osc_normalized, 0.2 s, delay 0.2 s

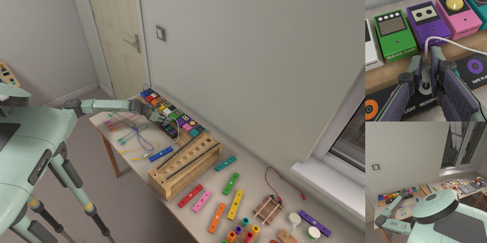R 678 -473 75, 30 -68 -67, -91 -40 0, 11. Base. Camera -392 -653 1108, 71 5 -70, 7 -100 -1

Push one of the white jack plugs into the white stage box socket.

[-0.011, 0.026, 0.015, 0.000, 0.000, 0.000, 0.88, 0.000, 0.000, 0.000]
